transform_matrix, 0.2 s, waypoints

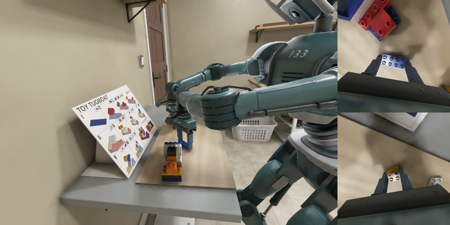R 496 -298 28, 1 0 -100, 48 -88 1, 31. L 442 -90 28, 1 1 -100, 56 -83 -1, 63. Base. Camera 437 571 401, 9 -94 -32, -99 -7 -7
right matrix: 0.877 0.481 0.010 0.496 0.481 -0.877 -0.001 -0.298 0.008 0.005 -1.000 0.028; gripper: 0.031
left matrix: 0.830 0.557 0.005 0.442 0.557 -0.830 0.013 -0.090 0.012 -0.008 -1.000 0.028; gripper: 0.063
base: 0.000 0.000 0.000

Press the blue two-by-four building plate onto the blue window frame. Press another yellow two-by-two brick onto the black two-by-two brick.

right matrix: 0.876 0.481 0.011 0.496 0.481 -0.877 -0.002 -0.298 0.009 0.007 -1.000 0.028; gripper: 0.020
left matrix: 0.779 0.628 0.004 0.446 0.627 -0.779 0.014 -0.080 0.012 -0.008 -1.000 0.057; gripper: 0.052
